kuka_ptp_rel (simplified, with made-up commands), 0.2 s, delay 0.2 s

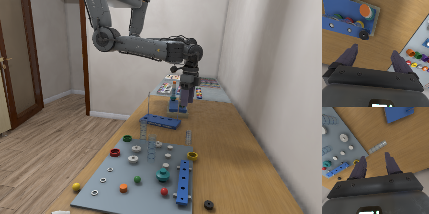R joints 9 -2 -12 81 -30 -90 49, 460 -115 185, 0 0 -100, 11 99 0, 52. L joints -14 -6 25 112 3 -97 -4, 310 386 222, 0 0 -100, -42 91 0, 94. Torso joints 710. Base. Camera 673 -934 428, -36 88 -31, 92 40 6

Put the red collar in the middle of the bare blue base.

R: PTP_REL {A1 -5.40, A2 0.82, A3 5.49, A4 4.71, A5 -1.19, A6 0.98, A7 -1.98}
